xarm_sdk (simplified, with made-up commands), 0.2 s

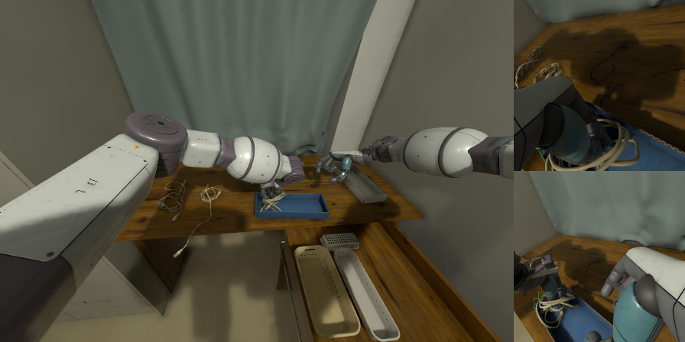R 785 -305 289, -35 62 -71, 87 49 0, 38, tips 22 18 143, 22 98 145, 9 54 93. L 778 -80 149, 0 -15 -99, -55 -83 12, 0, tips 13 -50 154, 30 -58 153, 5 -64 155. Base. Head 0 36. Camera 173 0 750, 81 0 -58, 0 -100 0
right.set_servo_cartesian([785.1, -305.1, 288.9, -179.7, -45.2, 119.3])
right.set_gripper_position(269)
right.move_thumb(22.0, 18.1, 143.5)
right.move_index(22.4, 98.3, 144.9)
right.move_middle(8.9, 54.1, 92.7)
left.set_servo_cartesian([778.3, -79.8, 149.1, 172.9, -4.5, -33.2])
left.set_gripper_position(0)
left.move_thumb(13.2, -49.6, 153.5)
left.move_index(29.7, -58.3, 153.5)
left.move_middle(5.0, -64.4, 155.3)
base.move(0.0, 0.0, 0.0)
head.move(0.0, 35.5)

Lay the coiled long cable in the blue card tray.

right.set_servo_cartesian([785.1, -304.7, 289.0, -179.7, -45.2, 119.3])
right.set_gripper_position(268)
right.move_thumb(21.5, 18.1, 143.2)
right.move_index(22.3, 98.5, 144.7)
right.move_middle(8.9, 54.2, 92.3)
left.set_servo_cartesian([779.3, -80.8, 137.1, 172.9, -4.5, -33.2])
left.move_thumb(22.2, -58.7, 151.6)
left.move_index(29.4, -56.8, 153.2)
left.move_middle(6.2, -59.5, 153.2)
base.move(-0.1, 0.0, 0.0)
head.move(0.0, 35.4)
